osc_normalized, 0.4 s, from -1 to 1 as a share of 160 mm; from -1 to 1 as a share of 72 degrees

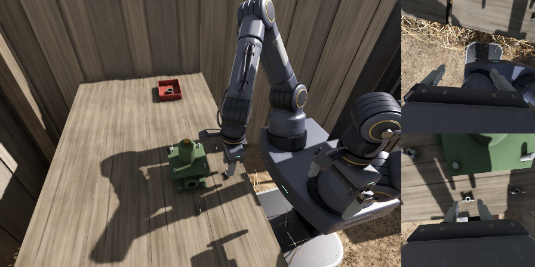R 370 -18 47, 0 0 -100, -11 -99 0, 44. L 220 220 173, 0 0 -100, 0 -100 0, 110. Base. Camera 607 440 641, -22 -72 -66, -96 29 0

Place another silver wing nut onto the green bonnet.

[0.003, -0.003, -0.039, 0.000, 0.000, -0.003, 0.21, 0.000, 0.000, 0.000, 0.000, 0.000, 0.000, -1.00, 0.000, 0.000, 0.000]
